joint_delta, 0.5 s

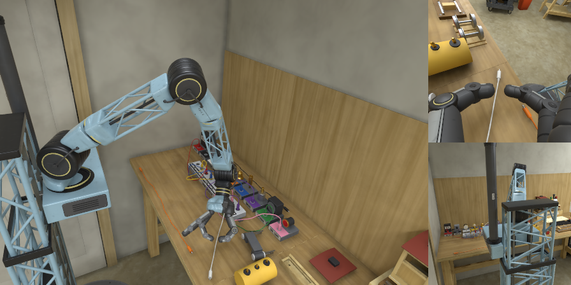R joints 25 52 15 112 -64 65 -114, 515 -298 109, -44 -59 -67, -86 48 14, 16, tips 0 -21 158, 30 124 157, 0 18 160, -30 122 159. Torso joints 664. Base. Camera 112 -981 973, 42 77 -47, 89 -46 5

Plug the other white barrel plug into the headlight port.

R497547472480476497513500t500499500i500500500m500500500r500503497
